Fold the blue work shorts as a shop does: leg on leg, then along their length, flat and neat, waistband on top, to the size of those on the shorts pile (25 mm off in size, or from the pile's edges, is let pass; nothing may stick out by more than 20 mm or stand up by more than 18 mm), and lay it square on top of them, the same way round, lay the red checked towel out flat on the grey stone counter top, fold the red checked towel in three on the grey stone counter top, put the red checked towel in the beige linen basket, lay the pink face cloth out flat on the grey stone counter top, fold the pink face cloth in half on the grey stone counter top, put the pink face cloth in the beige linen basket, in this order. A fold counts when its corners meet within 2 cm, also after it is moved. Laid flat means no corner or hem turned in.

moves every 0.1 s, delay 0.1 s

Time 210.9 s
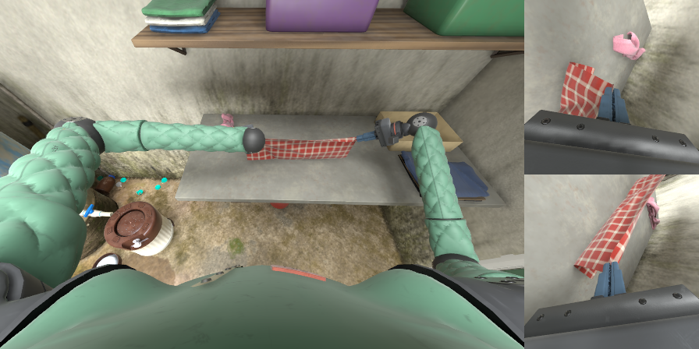C555 R611640399432565534442424528002e645647260 L483640402483566573484425564002e368587347 E500555

R499517478499497498500 L499518477498500500500
R499518478499498498500 L499519478
R499518477499497498500 L499519478499500500500
R499517477 L499518477
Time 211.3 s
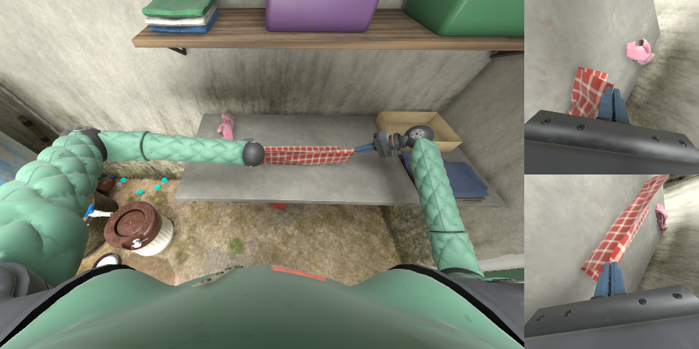C555 R611651389432567531439426527002e645649250 L482650392483568571484427566002e368593345 E500555

R499517477500498499500 L499517477499500499500e502511496
R499517476499497498500 L499517476
R499517476499497498500 L499518476498500500500
R499517476499498498500 L499518476
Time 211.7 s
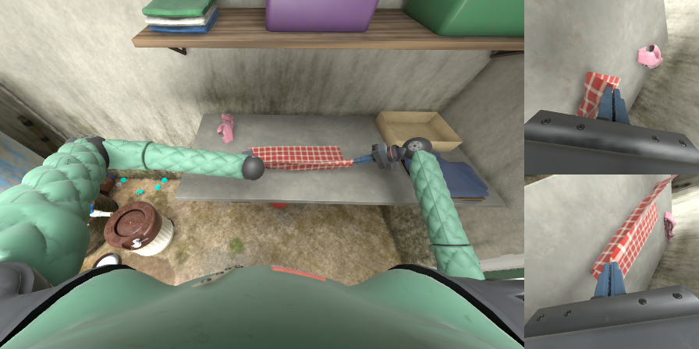C555 R610659379432568527436427525002e645650241 L482659382483569571484428567002e367598342 E500555

R499517477499498498500 L499518477499500499500
R499518477499497498500 L499518477499500499500
R499518477 L499518477e504511496
R499518478 L499519478
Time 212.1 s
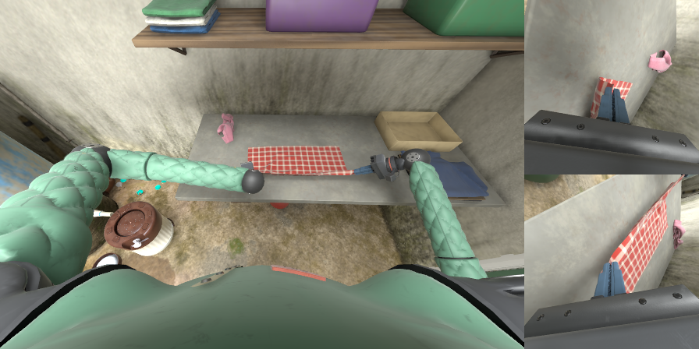C555 R610666371433570525434429524002e646650231 L482666374484570569483429568002e367605339 E500555

R499520483 L499521483
R499522488 L499523488499500500500
R499519495 L499519495
R499515500e492506504 L499515499
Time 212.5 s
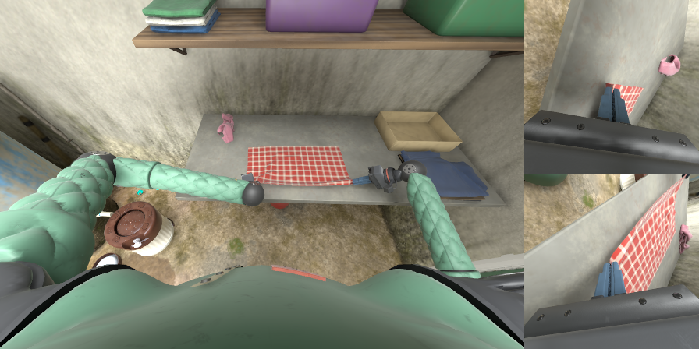C555 R610675363433571524433429524002e643651224 L482675366484571569483429569002e369610337 E500555

R499507501 L500508501
hold
hold
hold
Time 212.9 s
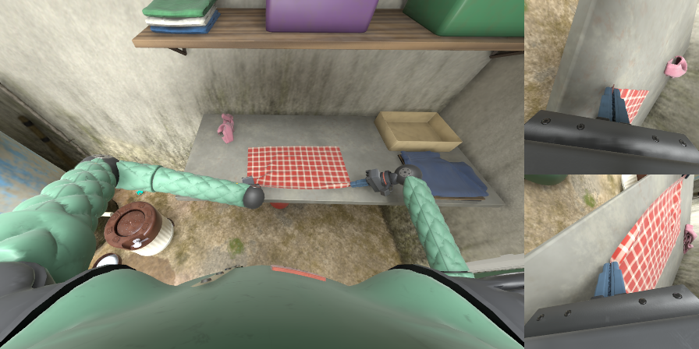C555 R610681362433571523433429524002e641653223 L482681366484571568483430569002e369612336 E500555

hold
R500500496 L499499496
R500501493 L498501492
R499500492 L498501491
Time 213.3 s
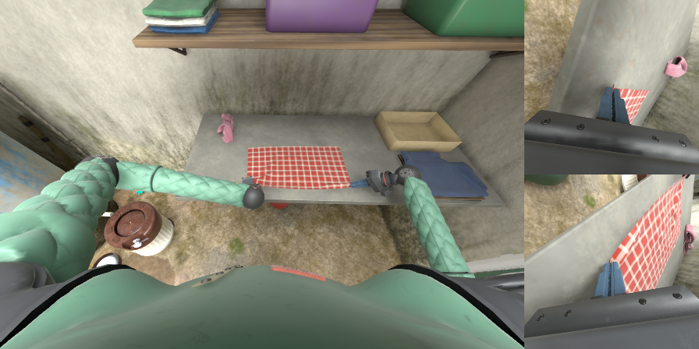C555 R610682361433571523433429524002e641653223 L482681365484571568483430569002e369612336 E500555

R499499494500500500510 L498501493500500500510
R499499496500500500508 L499500496500500500508
L499499499e503497504
Le502497504
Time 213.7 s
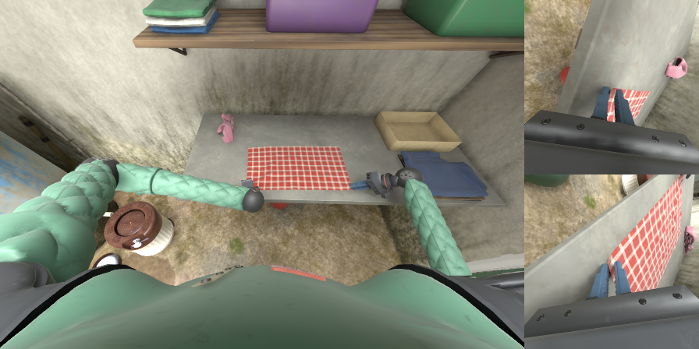C554 R610682360433571524433429524012e641652221 L482682363484571568483430569011e369613335 E500555

R499499500500500500508 L499498500500500500508
R498497500 L499498500
R497497500 L499496501
R497497500 L499496502
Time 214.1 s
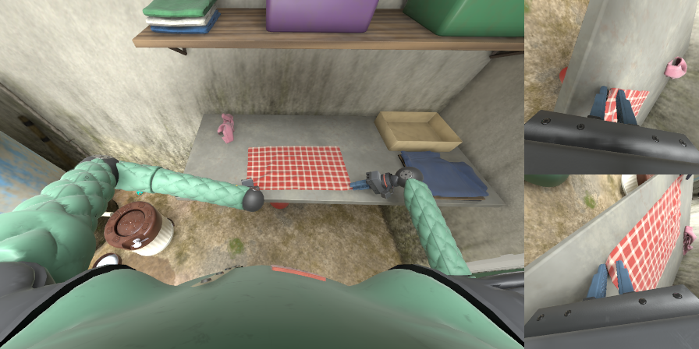C555 R609681360433571524434429524018e641653221 L482681363483571568483430569018e369612336 E500555

R497496500 L499496501
R503495498 L500497495
R509495495 L501496489
R513495494 L503495485
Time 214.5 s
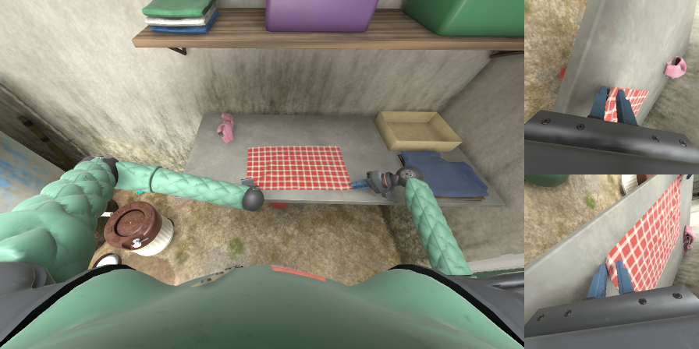C555 R610680360433571523433429524018e642652221 L482680362483571568483430569018e369612335 E500555

R514493494501500500506 L503493484501500500506
R513488494 L503489485
R511481495500500500516 L503482486500500500516e504498504
R506473495 L501474489e502492507
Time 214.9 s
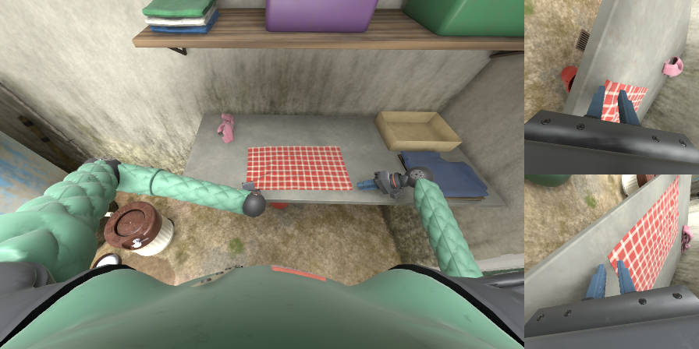C554 R616677357433570524434429524032e644650219 L483676356484571569483429569032e370614335 E500555

R502468495500500499506 L499468493500500500506e500489507
R499468496 L499468497e500489507
R499470498 L499472499
R499482499 L499483499
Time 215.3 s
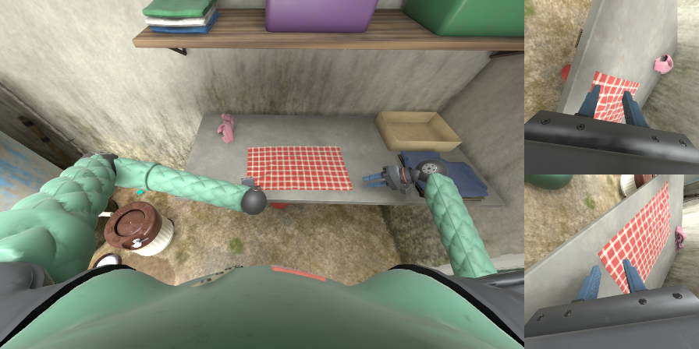C554 R617664356434571524433430524040e648646218 L483664354484571569483429569040e370610338 E500555

R499493499
hold
hold
hold
B502494500
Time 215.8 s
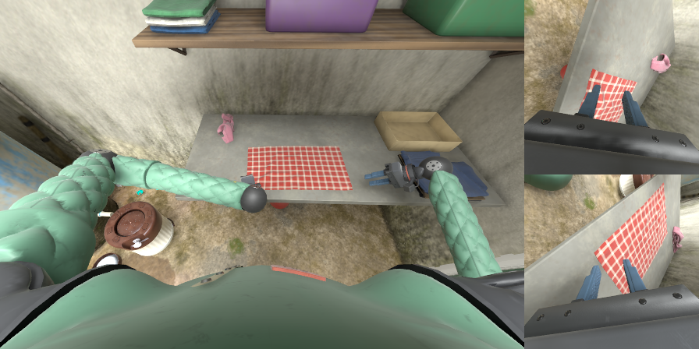C555 R617661356434571524433430524040e649645219 L483661354484571569483429569040e370609338 E500555

B506483500
R501500500 B510473500
B513464500
B515458499
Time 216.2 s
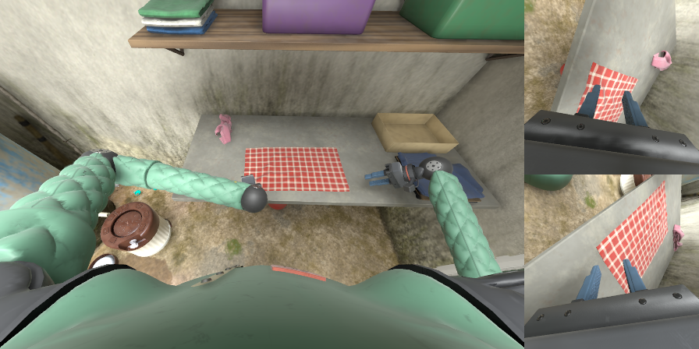C554 R619661357434571524433430524040e652645220 L485661354484571569483429569040e372609340 E500555

B515455499
B515456499
B514459500
B511468500
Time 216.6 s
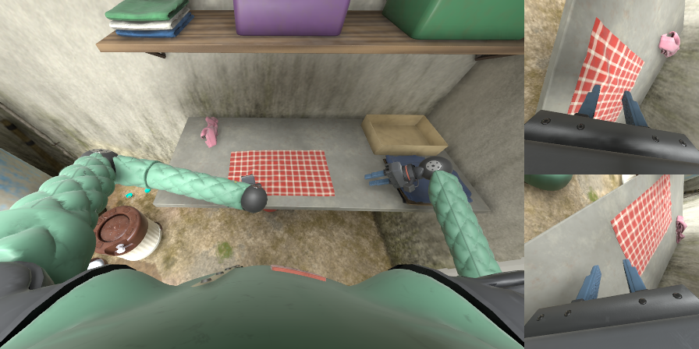C555 R617662356434571524433429524040e649645218 L483661354483571569484429569040e369609338 E500555

B508478499
B504490499
hold
hold
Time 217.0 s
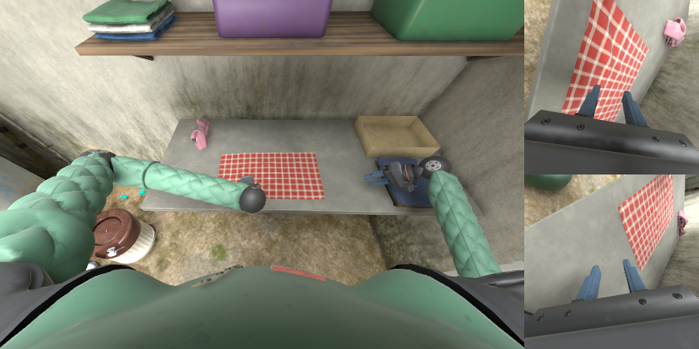C555 R616662356434571524433429524040e647645218 L482661353483571569484429569040e367608337 E500555

hold
hold
L503499500
hold
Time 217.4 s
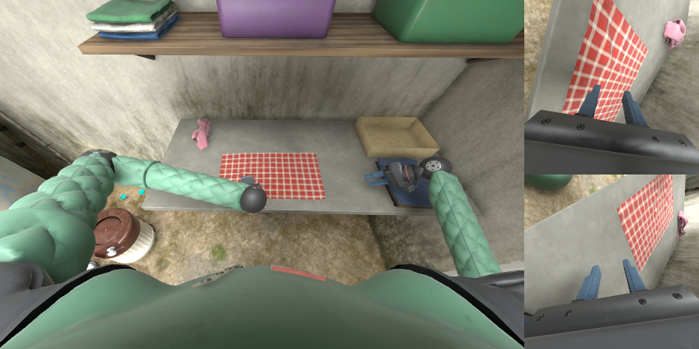C554 R617661356434571524433430524040e650645219 L484661354484571569483429569040e370609339 E500555

hold
hold
hold
hold
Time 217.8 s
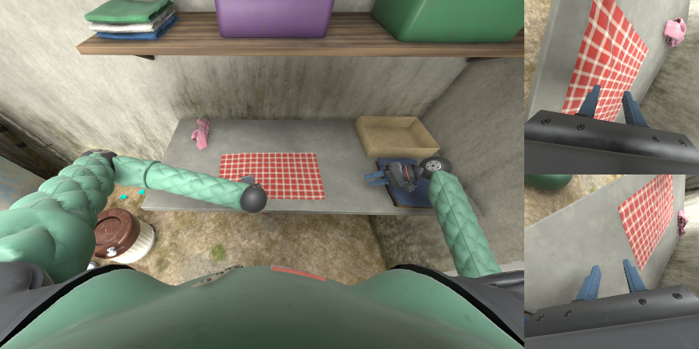C555 R617661356434571524433430524040e649645219 L483661354483571569483429569040e369609338 E500555

hold
R498499501
R495499502
R493499503500499500500
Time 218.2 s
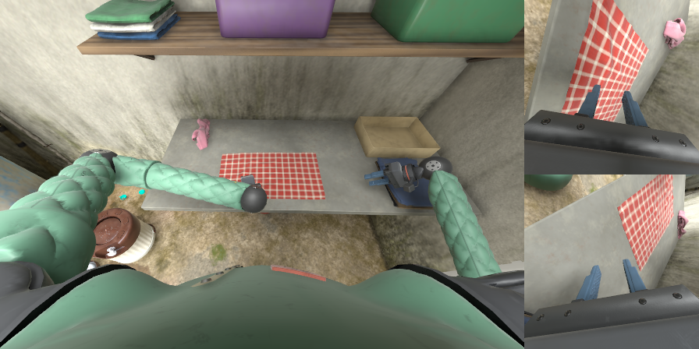C555 R617661356434571524433430524040e649645219 L484661354484571569483429569040e370609339 E500555

R491499505
R489499507500499500500
R487499508500498500500
R484500509500498500500e502500518
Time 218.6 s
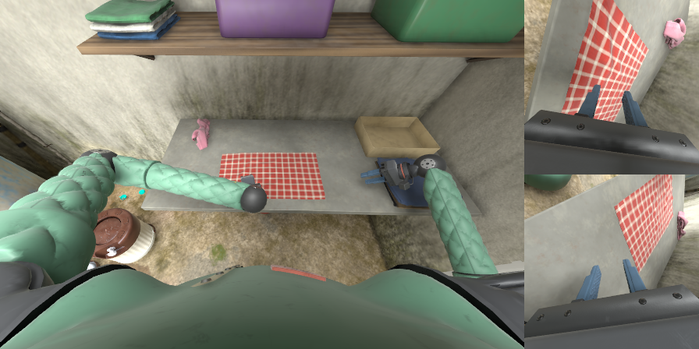C555 R613662359433571523433429523040e649646222 L483661354483571569483429569040e370609338 E500555

R483499511500498500500e503499520
R481499512500498500500e501501523
R478499513500497500500e500501525
R477500514499497499500e499501526
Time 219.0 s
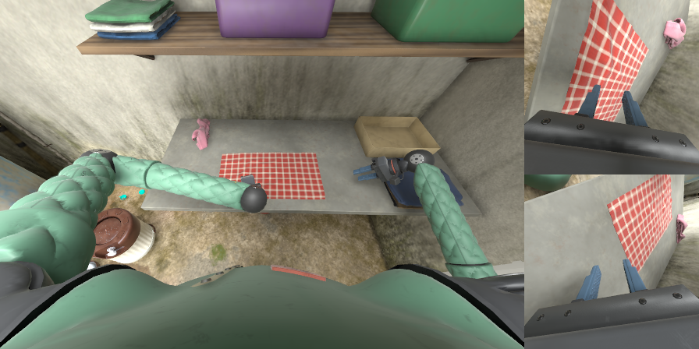C555 R606662364432571520432430521040e650646229 L483661354483571569483429569040e370609338 E500555

R476499515499497499500e499500528
R474499515500497499500e499500529
R474499515500497499500e500499529
R473499515499497498500e499498531
